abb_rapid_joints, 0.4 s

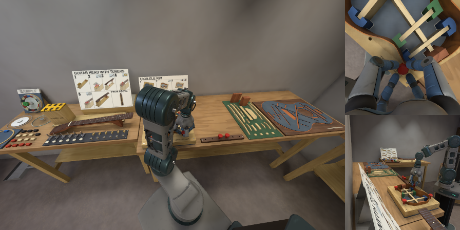R joints -2 66 -4 131 0 53 53, 344 -238 89, 1 -1 -100, -45 -89 0, 32, tips 0 -25 156, 26 0 156, 0 26 156, -25 0 156. Torso joints 576. Base. Head -37 43. Camera 6 113 693, 58 -44 -68, -61 -80 0
MoveAbsJ [-1.9,66.3,-4.3,130.9,-0.4,52.7,52.6], vmax, fine, tool0;
g_MoveTo 31.5;
Set_thumb [0.0,-24.9,155.6];
Set_index [25.8,0.0,156.3];
Set_middle [0.0,25.6,156.1];
Set_ring [-24.9,0.0,155.9];
Set_torso [575.9];
Set_base [0.0,0.0,0.0];
Set_head [-37.2,43.1];

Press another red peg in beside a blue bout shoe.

MoveAbsJ [-0.9,66.5,-7.2,127.6,-0.5,58.7,52.0], vmax, fine, tool0;
g_MoveTo 39.1;
Set_thumb [0.0,-28.5,156.6];
Set_index [29.5,0.0,157.3];
Set_middle [0.0,28.8,157.2];
Set_ring [-28.6,0.0,156.9];
